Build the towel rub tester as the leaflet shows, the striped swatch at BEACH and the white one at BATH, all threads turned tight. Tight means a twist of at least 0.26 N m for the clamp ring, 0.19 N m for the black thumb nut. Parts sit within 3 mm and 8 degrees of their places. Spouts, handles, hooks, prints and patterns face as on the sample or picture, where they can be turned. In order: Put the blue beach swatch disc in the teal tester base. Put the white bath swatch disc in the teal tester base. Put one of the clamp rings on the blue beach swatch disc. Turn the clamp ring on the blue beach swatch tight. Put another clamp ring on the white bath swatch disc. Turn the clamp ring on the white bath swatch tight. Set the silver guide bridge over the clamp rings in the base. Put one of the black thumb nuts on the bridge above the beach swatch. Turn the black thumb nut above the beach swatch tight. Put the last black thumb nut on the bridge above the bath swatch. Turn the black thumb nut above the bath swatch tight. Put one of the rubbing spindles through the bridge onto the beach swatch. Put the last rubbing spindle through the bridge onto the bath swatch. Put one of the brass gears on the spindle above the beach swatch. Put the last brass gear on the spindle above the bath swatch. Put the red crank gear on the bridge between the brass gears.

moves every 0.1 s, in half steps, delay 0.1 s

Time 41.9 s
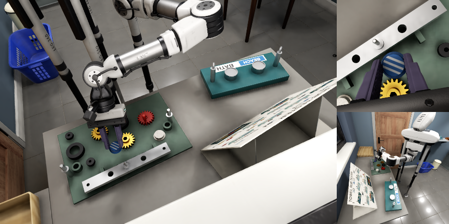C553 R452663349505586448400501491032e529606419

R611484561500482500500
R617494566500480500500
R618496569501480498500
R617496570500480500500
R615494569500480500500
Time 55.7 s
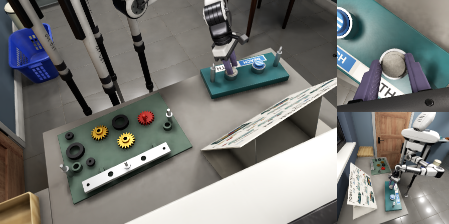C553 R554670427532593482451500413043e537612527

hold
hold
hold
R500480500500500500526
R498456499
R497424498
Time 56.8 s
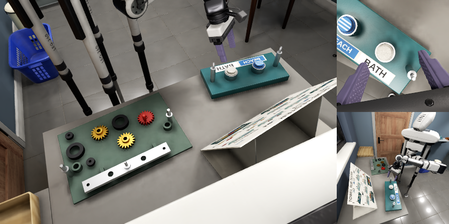C553 R545646423528594481451496413074e537600525

R380514449499502519500
R378522448500502517500
R377526450503502517500
R377526450504502515500
R379526451505502513500e525488379
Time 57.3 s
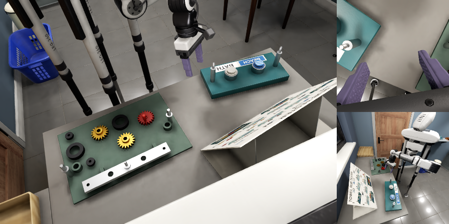C553 R514650411513597482451490413074e544595505

R379524451505502513500
R379526451508502513500
R379524451509500511500
R379524451510500507500
R380524452508500506500
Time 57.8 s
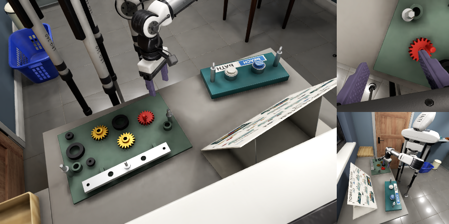C553 R483657398503599489451492413074e547591470

R380528452509502504500
R384532454509502504500e441508356
R394538456509500501500e438518371
R410542465506500502500
R435538475504500501500
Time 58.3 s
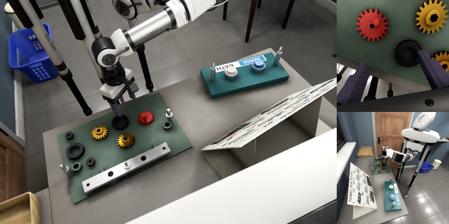C553 R454665386501600498451498413074e533590431

R458528483
R481516492502500501500
R495506497
hold
hold
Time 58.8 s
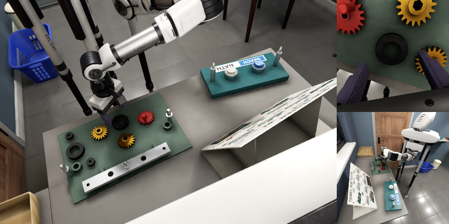C553 R446670383500600500451500413074e526594420

R502514501
R502530501
R502546504
R502552501
R502548501
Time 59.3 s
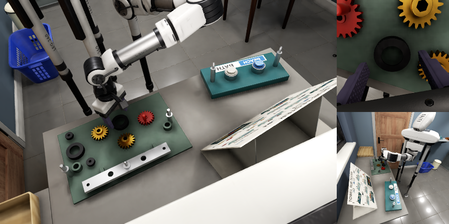C553 R446677384500600500451500413074e526596419

R502534501
R500518500
hold
hold
R500500500500500500492
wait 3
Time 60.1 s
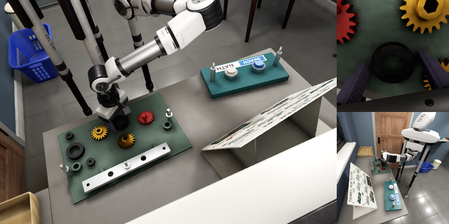C553 R446683384500600500451500413074e526600417

hold
R500500500500500500492
hold
R500500500498500499492
hold
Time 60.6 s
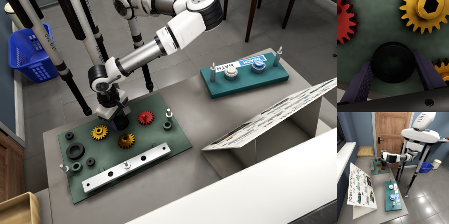C553 R446683384500600500451500413060e526600417

R500500500500500500500
hold
hold
R500478500
R502454501
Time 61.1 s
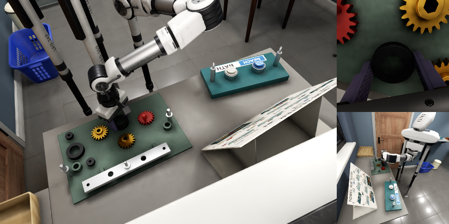C553 R446683384500600500451500413060e526600417

R509430504500494500500
R525418510500486500500
R559428521500472500500
R589450532502458501500e565492596
R613468541502446501500e576520612
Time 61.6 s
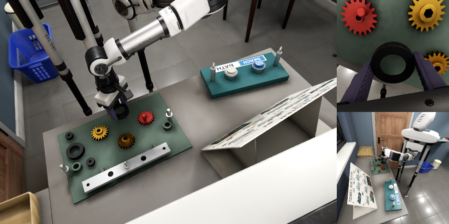C553 R452667386500600499460499408060e530590427

R622474542502442501500e568514627
R625476544501440498500e552496637
R625476544501440498500
R625476544500442500500
R624476546500442500500
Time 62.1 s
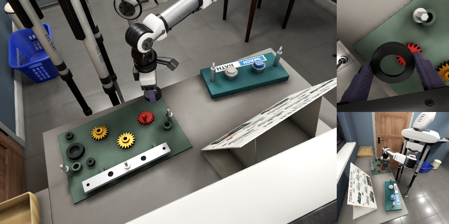C553 R483660397500600499511500401060e546592460

R624476546501442498500
R622476545501442498500e494496612
R623476543500444500500
R625476544500444500500
R625474544501446498500
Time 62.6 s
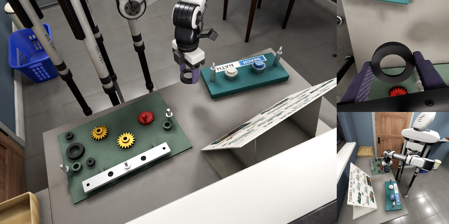C553 R515653408500600499559500419060e546590493

R622474545501446498500
R622476545501448498500
R623476543500448500500e483498542
R623478543500448500500e487498530
R622486545501448498500e491500520
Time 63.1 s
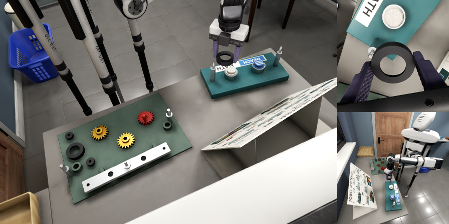C553 R547647419500600500590500456060e540588509

R616512543501450498500
R605542538501454498500
R580572528501464498500
R555586518501474498500
R534576511499482497500
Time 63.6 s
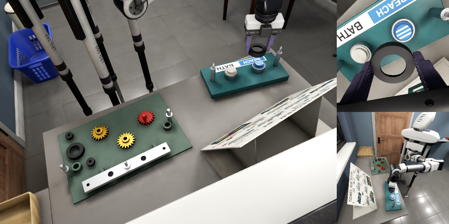C553 R575653430499600500600501497060e540592512

R520552506498490499500
R508526503500496500500
hold
hold
hold
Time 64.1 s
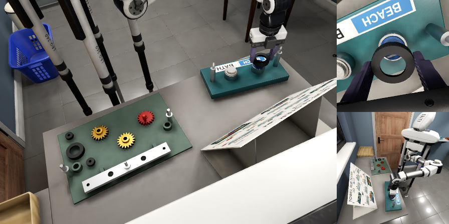C553 R580664431500600500600500506060e542597512

R500512507500496500500
R503524514500490500500
R503530514
R500526507500496500500
R499522504500498500500
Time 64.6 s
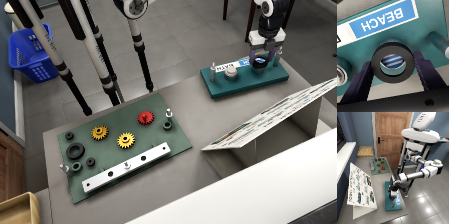C553 R580669433500600500599500511060e542599514

R502518501
R500516500
R500514500500504500500
R500508500500530500500
R500504500500560500500
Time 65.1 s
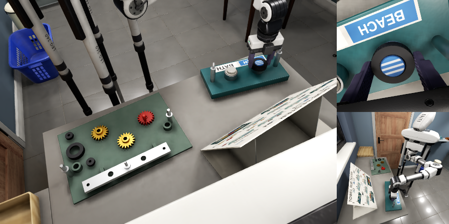C553 R580673434500600500600500509060e542601514

R500506500500590500500
R500506500500612500500e503526507
R501506498500622500500
R501506498500624500500
R501506498500626500500
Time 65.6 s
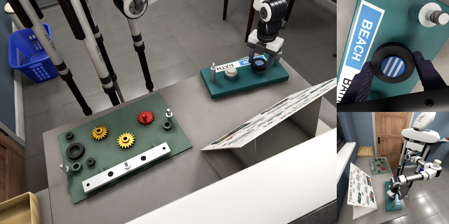C553 R580673434500600500570500428060e543605515

R499506497500626500500
R499506497500626500500
R499506497502624501500
R499506497502624501500
R499506497502626501500
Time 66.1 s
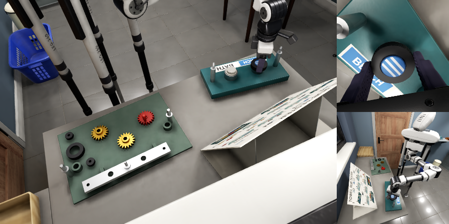C553 R580673433501600500467500406060e543608515

R498506499502626501500
R498506499502624501500e503520499
R498506499502624501500
R497506498502626501500
R497506498502626501500
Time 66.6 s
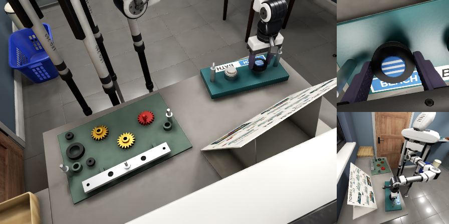C553 R580673433500600500401500487060e544611515

R497506498502626501500
R497506498499626502500
R498506499499626502500
R498506499501624503500
R498506499501624503500
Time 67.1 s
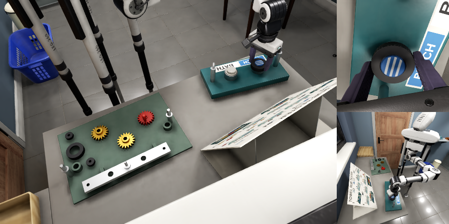C553 R580673433501600500445501583060e544613516

R497506501501626503500
R497506501502626501500
R497506501502626501500e502514497
R498506499502622501500
R498506499502604501500
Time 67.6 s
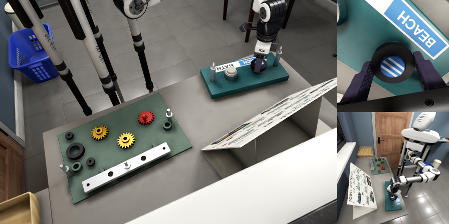C553 R580673434501600499550501587060e544615516

R498506499502582501500
R498506499502548501500
R498506499502520501500
hold
hold
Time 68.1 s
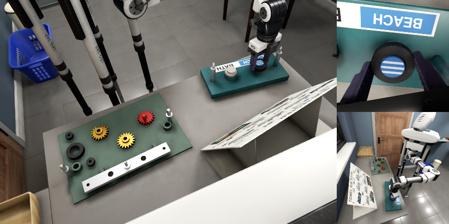C553 R580673434500600499585500553060e544616516

R498504499502500501511
R498502499502496501500
R498504499502472501500
R498504499500442500500
R500500500501410498500
R500498500501388498500
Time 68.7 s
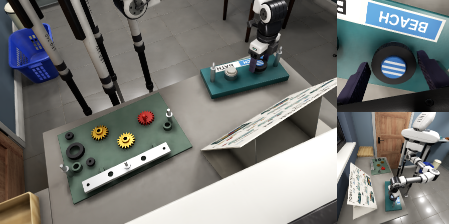C553 R580674433500600499572501569071e544616516

R501498498500380500500
R501498498500378500500e500500500
R502498501500376500500
R500500500500376500500
R500500500500376500500
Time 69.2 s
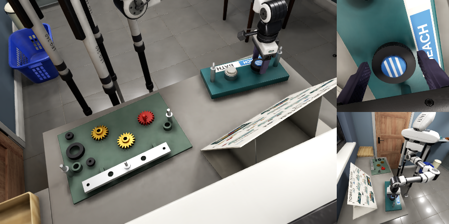C553 R580673433500600500476500597071e544614515

R500500500500378500500
R500500500500378500500
R500500500501378498500
R500500500501376498500
R500500500500376500500e499496502
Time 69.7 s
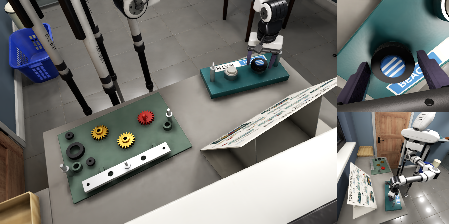C553 R580673433500600500403500522071e544611515

R502500501498376499500
R500500500500378500500
R500500500500378500500
R500500500501378498500
R500500500501376498500
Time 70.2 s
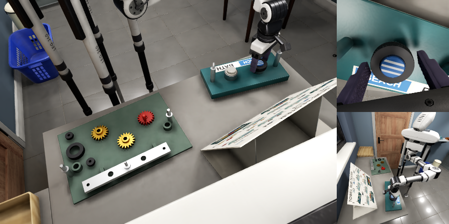C553 R580673433500600500436500423071e543609515

R500498500500376500500e499496502
R500500500500378500500
R500500500500378500500
R501500498501378498500
R500500500501376498500
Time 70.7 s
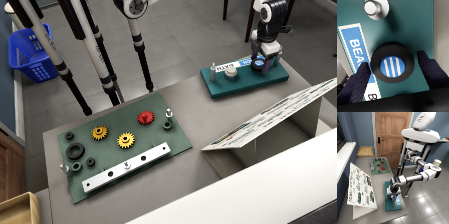C553 R580673433500600500540500408071e543607515

R500500500498376499500
R500500500498380499500
R500500500500398500500
R500500500500420500494
R500498500500454500500
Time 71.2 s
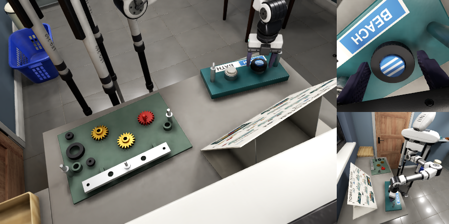C553 R580673433500600500599500489071e543602514

R500500500500482500500
R500500500500498500494
hold
R500500500500500500494
hold
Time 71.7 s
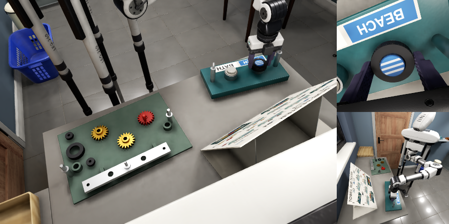C553 R580673433500600500600500510061e543601514

hold
R500500500500506500500
R500500500500528500500
R500500500500556500500
R500500500500584500500
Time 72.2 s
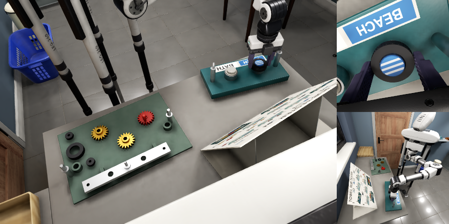C553 R580673433500600500600500502060e543601514

R500502500502604501500e503522502
R500502500502614501500
R502502501500616500500
R502502501501616503500
R502502501502616501500
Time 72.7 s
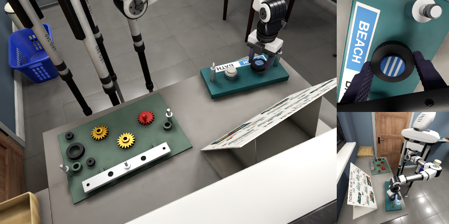C553 R580673433501600500564499423060e543605515

R501502498502616501500
R501502498502616501500
R501502498502614501500
R501502498500616500500
R501502498500616500500
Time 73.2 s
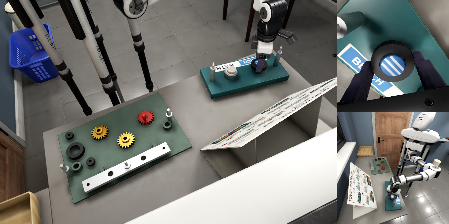C553 R580673434500600500467500406060e543608515

R501502498500616500500
R501504498500616500500
R499506497500616500500e502518501
R499508497500616500500
R499510497500616500500
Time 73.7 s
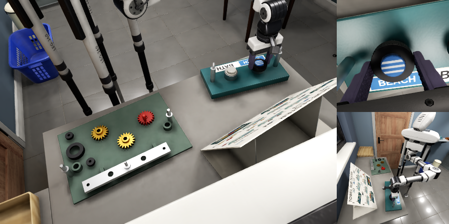C553 R580673434500600500402500481060e544611516

R499510497500616500500
R499510497499616502500
R498512496499616502500
R498512496500616500500
R497514498502616501500
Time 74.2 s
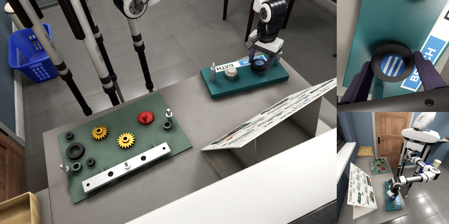C553 R580673434500600500434501575060e544613516

R497516498501614503500
R497518498501598503500
R497520498501576503500
R497520498501544503500
hold
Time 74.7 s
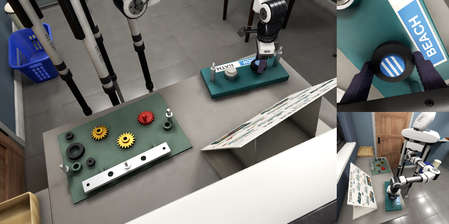C553 R581673433501600499517500598060e544614516

hold
hold
R497518501502520501500
R497520501502540501500e501514498
R497520501501550503500e501518498
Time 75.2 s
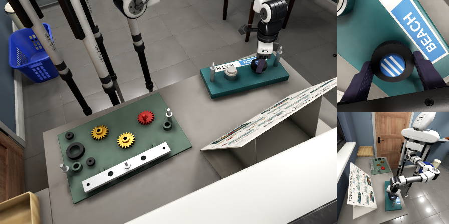C553 R580673433501600500529500596060e544614515

R498518499501546503500
R498516499499530502500
R498514499500514500500
hold
hold
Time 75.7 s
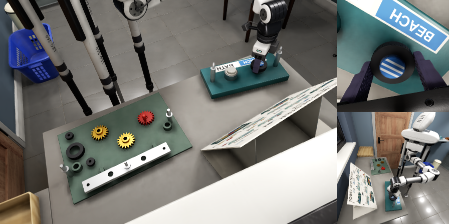C553 R580674433501600499556500583060e544616516

R498506499502502501514
R498500499
hold
R498498499
hold
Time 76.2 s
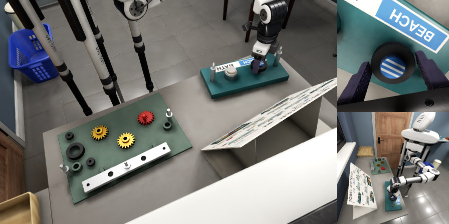C553 R580674433500600500556500583074e544615515

hold
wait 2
R500480500
R500454500
R498422499
R491400496499498502500
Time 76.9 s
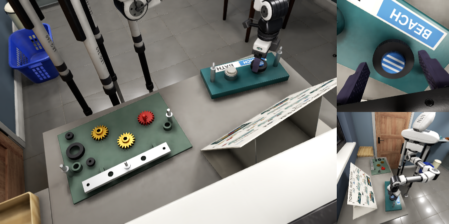C553 R580669433500600500557500583074e544613515

R470396487499492502500
R445410474500486500500
R416444460500480500500
R394476449500474500500
R383500444500470500500
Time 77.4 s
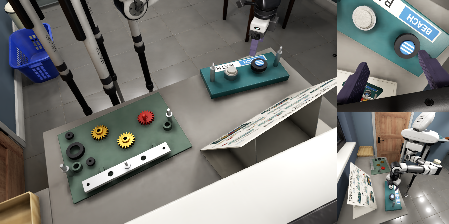C553 R569647429500600500549500587074e542601513

R380510445500470500500
R380514445499470502500
R379514444499470502500
R380514442499470502500
R379514444500470500500
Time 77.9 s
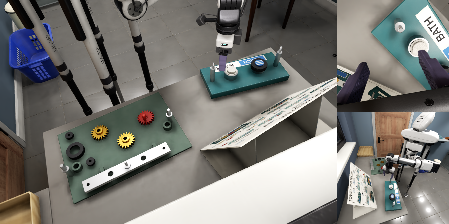C553 R539649415501600500524500597074e544595504

R379514444500470500500e517494412
R377514442499472502500e516504402
R377516442499472502500e509498395
R379516444499470502500e504510381
R379514444499470502500e495508376
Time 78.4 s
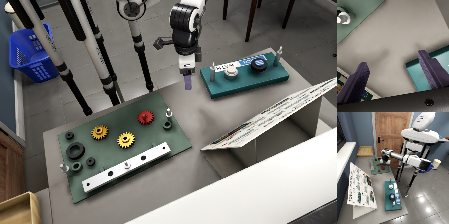C553 R507653400501600500498500600074e547591480

R379514444499472502500e481496373
R379514444500472500500e472506367
R378514445500472500500e463516366
R380514445499472502500e449504373
R380512445497474501500e434492380
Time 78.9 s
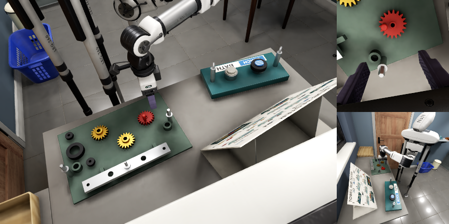C553 R476656386500600500472500596074e542593446

R378512445497474501500e424488388
R378514445500474500500
R380514445499474502500
R380514445499474502500
R380516445497472501500
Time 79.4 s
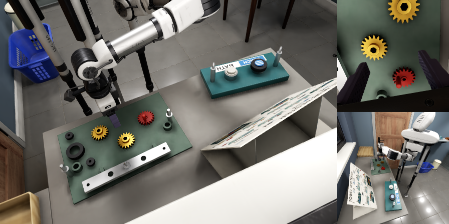C553 R444660372500600501451500587074e521591417

R382520446498472499500
R393528451497474501500
R408536457499476502500
R435536468499480502500
R459530479499486502500
